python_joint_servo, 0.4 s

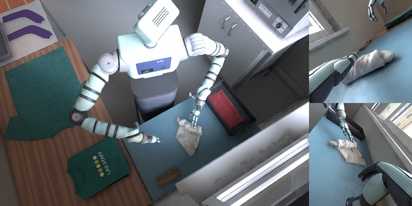R joints 67 57 -80 109 90 -43 7, 431 -92 128, 0 0 -100, 34 94 0, 52, tips 13 7 104, 18 72 105, 4 72 106. L joints -13 51 -31 121 13 -24 49, 320 209 15, 24 -31 -92, -90 29 -33, 25, tips 46 -87 63, 22 -120 81, 3 -129 86. Torso joints 312. Base. Camera 598 -80 1258, -33 4 -94, 21 98 -3
right.servo_j([1.171, 0.997, -1.388, 1.898, 1.564, -0.754, 0.118])
right.gripper.move(0.052)
right.move_thumb(0.013, 0.007, 0.104)
right.move_index(0.018, 0.072, 0.105)
right.move_middle(0.004, 0.072, 0.106)
left.servo_j([-0.233, 0.897, -0.542, 2.105, 0.230, -0.412, 0.847])
left.gripper.move(0.025)
left.move_thumb(0.046, -0.087, 0.063)
left.move_index(0.022, -0.120, 0.081)
left.move_middle(0.003, -0.129, 0.086)
torso.move(0.312)
base.move(0.000, 0.000, 0.000)

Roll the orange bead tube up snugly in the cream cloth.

right.servo_j([1.171, 0.996, -1.388, 1.895, 1.566, -0.754, 0.116])
right.move_index(0.018, 0.072, 0.106)
left.servo_j([-0.172, 0.787, -0.585, 1.959, 0.170, -0.337, 0.796])
left.move_index(0.023, -0.120, 0.081)
